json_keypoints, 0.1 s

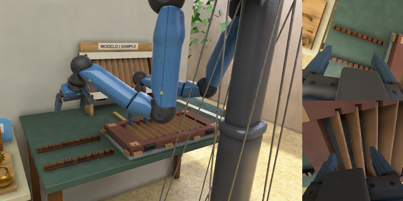R 420 34 78, 0 0 -100, -12 -99 0, 78. L 419 390 216, 52 0 -85, 0 -100 0, 94. Base. Camera -503 769 558, 72 -63 -30, -65 -76 5
{"right": {"points": [419.6, 34.1, 198.2, 425.6, 83.0, 78.4, 413.7, -14.0, 78.0]}, "left": {"points": [356.6, 390.2, 318.2, 419.5, 333.5, 215.9, 419.2, 447.5, 216.0]}, "base": [0.0, 0.0, 0.000]}

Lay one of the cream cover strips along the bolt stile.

{"right": {"points": [423.3, -17.4, 197.9, 428.2, 21.8, 77.8, 418.4, -57.3, 78.1]}, "left": {"points": [356.6, 390.6, 318.0, 419.6, 334.0, 215.7, 419.3, 448.0, 215.8]}, "base": [0.0, 0.2, 0.000]}
